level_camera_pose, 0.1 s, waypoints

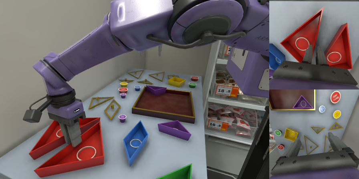R 94 155 880, 0 100 0, -100 0 10, 94. L -178 318 348, 8 100 -5, -86 9 49, 18. Base. Camera 355, 1 40 92, 100 -1 0
R523539470500600500400500510094 L456580337508600495414509549018 B500500500

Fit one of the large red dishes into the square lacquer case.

R524539470500600500400500509094 L456580337507600496414509550000
